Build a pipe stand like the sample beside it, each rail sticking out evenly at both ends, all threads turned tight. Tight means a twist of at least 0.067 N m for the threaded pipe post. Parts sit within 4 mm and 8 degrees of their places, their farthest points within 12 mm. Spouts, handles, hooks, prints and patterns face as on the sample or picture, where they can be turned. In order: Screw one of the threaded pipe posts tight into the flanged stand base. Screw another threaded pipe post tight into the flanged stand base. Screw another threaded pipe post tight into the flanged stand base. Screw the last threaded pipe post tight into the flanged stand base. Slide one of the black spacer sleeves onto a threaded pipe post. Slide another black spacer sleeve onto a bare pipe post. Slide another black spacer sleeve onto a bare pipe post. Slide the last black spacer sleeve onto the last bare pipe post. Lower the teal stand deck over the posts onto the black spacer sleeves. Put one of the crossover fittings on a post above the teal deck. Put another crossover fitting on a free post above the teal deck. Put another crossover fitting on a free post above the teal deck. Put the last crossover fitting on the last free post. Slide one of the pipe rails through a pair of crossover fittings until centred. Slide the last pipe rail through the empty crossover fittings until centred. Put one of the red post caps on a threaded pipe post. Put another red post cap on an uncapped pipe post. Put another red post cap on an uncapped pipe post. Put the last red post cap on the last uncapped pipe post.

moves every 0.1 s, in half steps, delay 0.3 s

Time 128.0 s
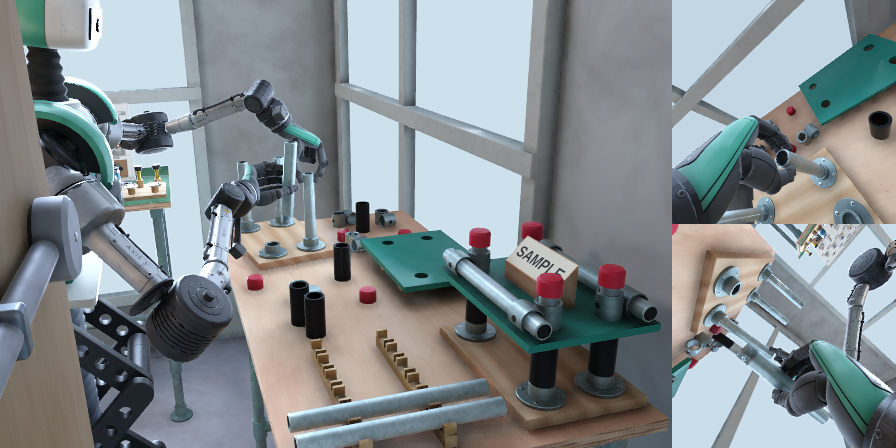C518 R475588581583502555445503583017t515532624i521564625m504564625r487564622l473560609e449600451 L484591617499600501403500475019t515470624i523436625m505436625r491460562l480461556e386567642

L500502502498614500500t502478492i498513495m500510496l500499498
L500502502498614500500t501489497i499506498m500505498r500500499l500500499
L500502500498614500500t500501500i499500500m500500501r500500501l500501501
L500500500498602500500i500499500m500499500
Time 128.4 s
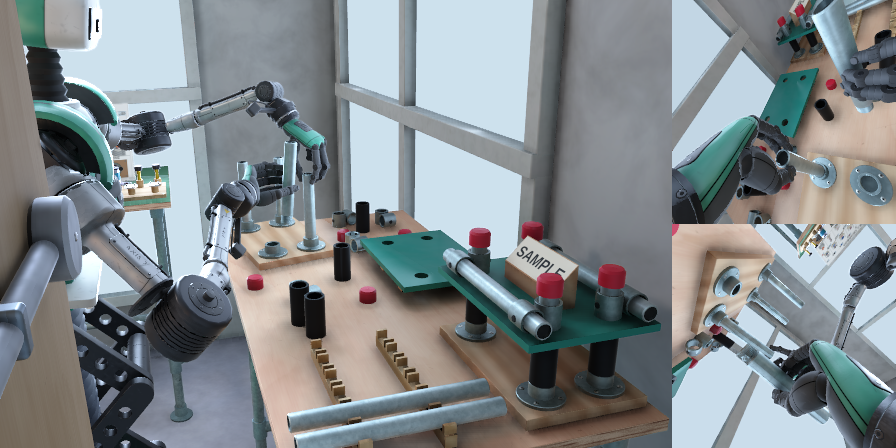C518 R475588581583502555445503583017t515532624i521564625m504564625r487564622l473560609e449600451 L484591618500600501416499554018t515470624i524437625m506436624r490460559l479460553e384567643

L500500498498580500500t500502500i500499500m500499500
L500502500500526502500t500501500i500498500m500498500
L500500500502454502500t500502500i500497500m500497500e463504521
L496498499502404500500t500504500i500495500m500496500r500500502l501500502
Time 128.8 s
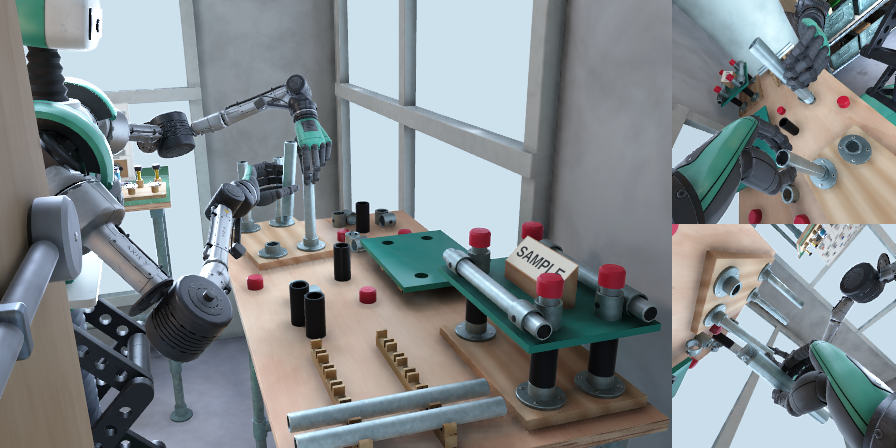C518 R475588581583502555445503583017t515532624i521564625m504564625r487564622l473560609e449600452 L484591618501600499482501598022t515472624i524435625m505434625r491460559l478461554e404567634

L494496499500388500500r500500503l501501502
L496498497500386498500m501498500l500500502
L499498496500388498500r500500502l500500502
L499498496500388498500r500500502l500500502e453482517
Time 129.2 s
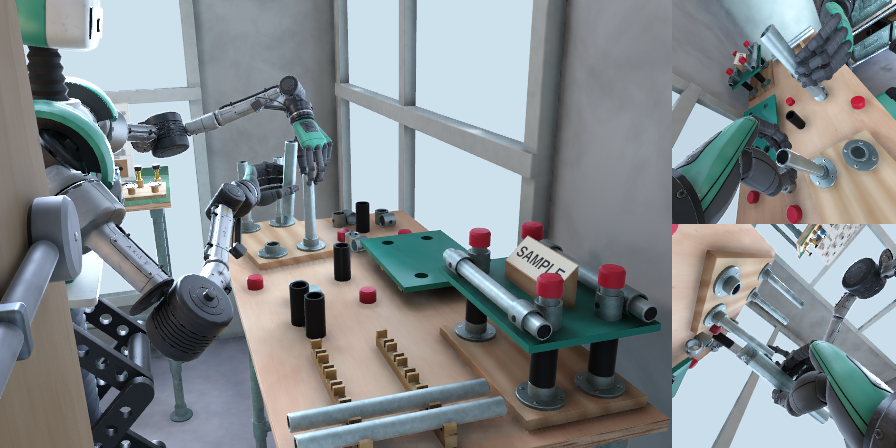C518 R475588581583502555445503583017t515532624i521564625m504564625r487564622l473560609e449600451 L484591618500600501443499582029t515475624i524431625m506431625r491460560l479461555e396568638

L501500496500388500500
L500498498500386500500r500500502l500500502
L500498498500386498500
L502498498500386498500t500496500i500505500m500504500r499499502l500500502
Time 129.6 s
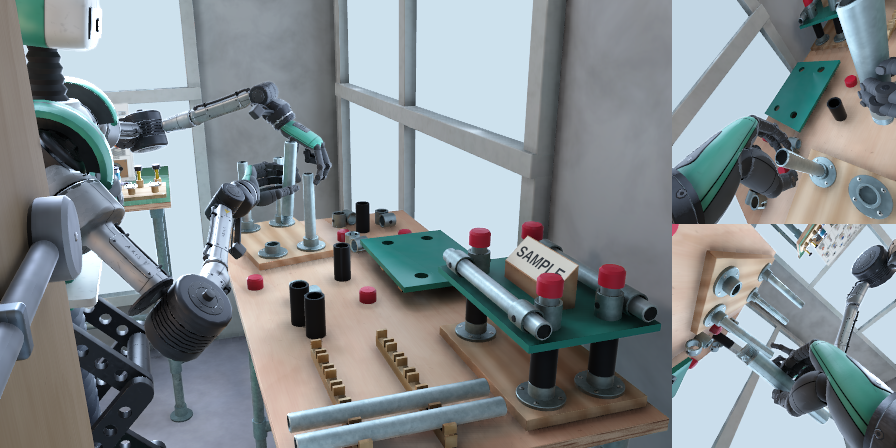C518 R475588581583502555445503583017t515532624i521564625m504564625r487564622l473560609e449600451 L484591618499600500400499505032t515476624i524429625m506430625r491461563l479461557e382566644

L502500498500386500500
L500498498502436502500i500505500m500504500
L498498498502522502500t500497500i500504500m500504500e487492508
L496500501500586502500t500497500
